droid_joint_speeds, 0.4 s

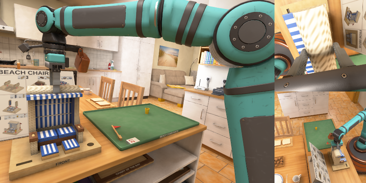R joints -57 11 80 0 89 122, 454 594 1024, 0 0 -100, 91 42 0, 57. Base. Camera -127 427 1136, 95 -24 -18, -22 -97 9

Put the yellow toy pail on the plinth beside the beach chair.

[0.00, 0.00, -0.01, 0.00, 0.01, 0.00, 0.34, 0.000, 0.000, 0.000]
